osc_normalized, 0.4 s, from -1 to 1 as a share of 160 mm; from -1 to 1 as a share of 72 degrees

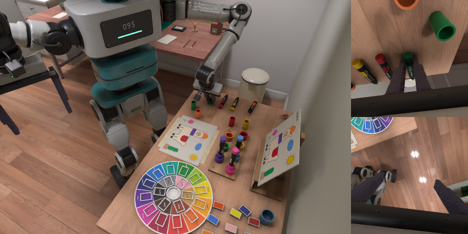R 336 -381 337, 0 0 -100, 0 -100 0, 128. L 291 324 20, -22 44 -87, -89 -45 0, 19. Base. Camera 912 -332 759, -59 41 -70, 59 81 -2

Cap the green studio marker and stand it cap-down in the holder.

[0.000, 0.000, 0.000, 0.000, 0.000, 0.000, -1.00, 0.163, -0.055, 0.286, -0.225, -0.099, -0.077, 0.99, 0.000, 0.000, 0.000]
